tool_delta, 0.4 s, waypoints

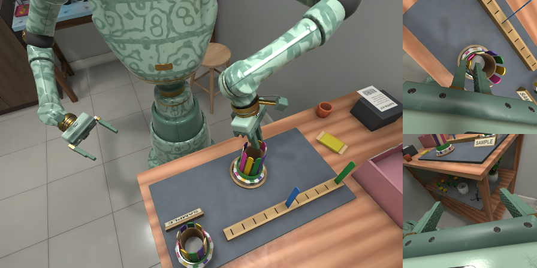R -365 648 439, 85 33 -41, -45 6 -89, 110. L 140 546 365, 32 93 -19, -51 0 -86, 16. Base. Camera 1495, -3 81 59, 100 4 0

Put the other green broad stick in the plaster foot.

R500500501 L502500494499500502507
